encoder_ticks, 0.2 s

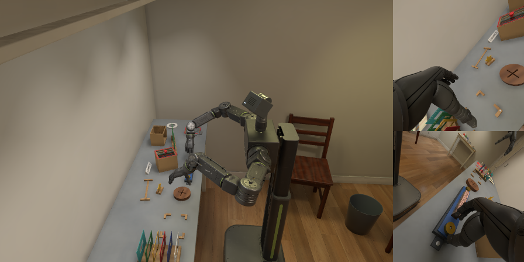R joints 84 60 -104 88 126 -58 -79, 488 -260 924, 0 0 -100, -1 100 0, 40, tips 12 13 104, 20 66 106, 6 66 105, -8 34 55, -17 33 50. L joints -48 104 60 121 82 -63 36, 481 290 1129, 0 0 -100, -98 20 0, 81, tips 13 10 103, 18 -89 104, 3 -90 105, -11 -90 102, -24 -88 86. Torso joints 763. Base. Camera 278 1374 2079, 9 -86 -50, -100 -9 -2
3003,2736,868,3052,3486,1388,1144,40,12,13,104,20,66,106,6,66,105,-8,34,55,-17,33,50,1497,3237,2730,3428,2986,1333,2463,81,13,10,103,18,-89,104,3,-90,105,-11,-90,102,-24,-88,86,763,0,0,2048

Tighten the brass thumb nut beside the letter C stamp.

2993,2731,867,3045,3486,1398,1140,35,13,17,104,20,61,105,6,62,105,-8,34,55,-17,33,50,1497,3238,2730,3427,2987,1333,2462,81,13,10,103,18,-89,104,3,-90,105,-11,-90,102,-24,-88,86,763,0,0,2048
